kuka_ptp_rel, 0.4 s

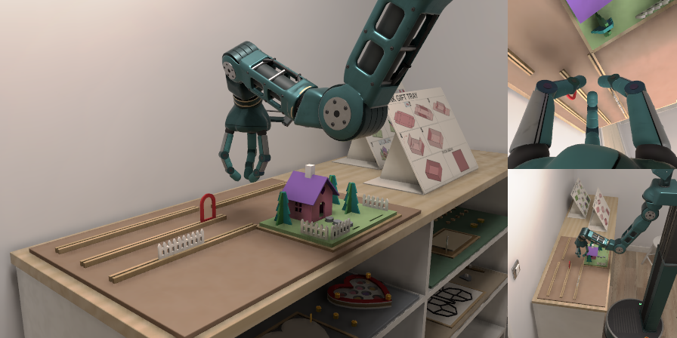R joints 9 21 93 -28 -93 -128, 509 -106 933, -1 10 -100, -39 92 9, 22, tips 0 -20 152, 17 10 152, -16 9 152. Torso joints 766. Base. Camera -107 744 1193, 56 -80 -23, -82 -57 -1

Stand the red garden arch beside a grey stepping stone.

PTP_REL {A1 -5.50, A2 12.34, A3 -24.71, A4 -6.33, A5 8.80, A6 10.13}
GRIP(23.3)
SET_thumb({thumb_x 0.0, thumb_y 0.0, thumb_z 1.5})
